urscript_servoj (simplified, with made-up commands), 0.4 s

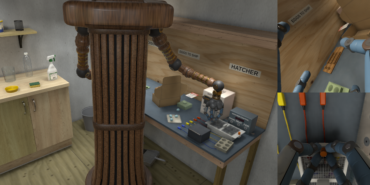R joints 40 44 102 95 -42 -86 -44, -19 -738 901, 0 0 -100, -16 -99 0, 21, tips 0 -21 178, 19 0 178, 1 20 179, -21 -1 179. L joints 29 25 -67 65 119 -67 -15, 591 -162 1043, -12 -99 0, -99 12 1, 109, tips 0 65 179, 110 0 179, 0 -64 179, -129 0 171. Torso joints 602. Base. Camera -1605 -22 1858, 91 -7 -42, -6 -100 3
right: servoj([0.6949, 0.7593, 1.7886, 1.6635, -0.7369, -1.4923, -0.7599])
right: rq_move(227)
right: set_thumb([0.000, -0.021, 0.178])
right: set_index([0.019, 0.000, 0.178])
right: set_middle([0.001, 0.020, 0.179])
right: set_ring([-0.021, -0.001, 0.179])
left: servoj([0.4988, 0.4286, -1.1615, 1.1345, 2.0738, -1.1761, -0.2539])
left: rq_move(112)
left: set_thumb([0.000, 0.065, 0.179])
left: set_index([0.110, 0.000, 0.179])
left: set_middle([0.000, -0.064, 0.179])
left: set_ring([-0.129, 0.000, 0.171])
set_torso([0.602])
set_base([0.000, 0.000, 0.0000])

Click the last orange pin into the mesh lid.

right: servoj([0.6939, 0.7589, 1.7893, 1.6643, -0.7367, -1.4921, -0.7602])
right: rq_move(200)
right: set_thumb([0.000, -0.030, 0.179])
right: set_index([0.030, 0.000, 0.179])
right: set_middle([0.000, 0.031, 0.179])
right: set_ring([-0.031, 0.000, 0.179])
left: set_thumb([0.000, 0.064, 0.179])
set_base([0.000, 0.000, 0.0003])
